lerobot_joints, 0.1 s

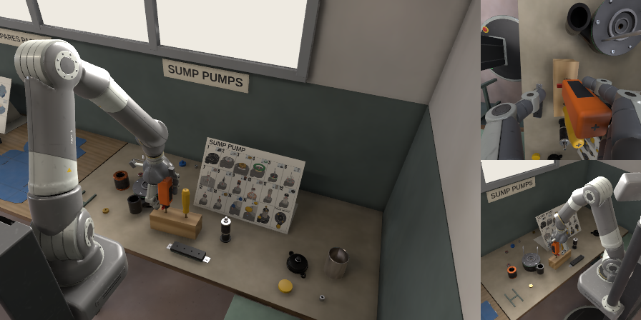R joints -29 19 -30 130 7 38 -29, 467 10 171, 3 0 -100, 100 9 3, 78, tips 0 -41 176, 30 47 177, 0 61 177, -30 47 177. Torso joints 789. Base. Camera -296 -571 1029, 76 28 -59, 37 -93 4
{"j1.pos": -28.8, "j2.pos": 19.0, "j3.pos": -29.9, "j4.pos": 129.8, "j5.pos": 7.0, "j6.pos": 38.4, "j7.pos": -28.6, "grip.pos": 51, "thumb_x.pos": 0.0, "thumb_y.pos": -40.9, "thumb_z.pos": 175.9, "index_x.pos": 30.3, "index_y.pos": 47.0, "index_z.pos": 176.9, "middle_x.pos": 0.0, "middle_y.pos": 60.5, "middle_z.pos": 177.5, "ring_x.pos": -30.3, "ring_y.pos": 47.4, "ring_z.pos": 177.2, "t1.pos": 788.7, "forward.pos": 0.0, "left.pos": 0.0, "turn_left.pos": 0.0}

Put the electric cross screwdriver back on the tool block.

{"j1.pos": -30.0, "j2.pos": 16.8, "j3.pos": -31.1, "j4.pos": 129.5, "j5.pos": 4.1, "j6.pos": 40.9, "j7.pos": -27.3, "grip.pos": 51, "thumb_x.pos": 0.0, "thumb_y.pos": -42.2, "thumb_z.pos": 176.0, "index_x.pos": 30.3, "index_y.pos": 53.4, "index_z.pos": 176.6, "middle_x.pos": 0.0, "middle_y.pos": 57.5, "middle_z.pos": 177.5, "ring_x.pos": -30.3, "ring_y.pos": 53.6, "ring_z.pos": 177.0, "t1.pos": 788.8, "forward.pos": 0.0, "left.pos": 0.0, "turn_left.pos": 0.0}
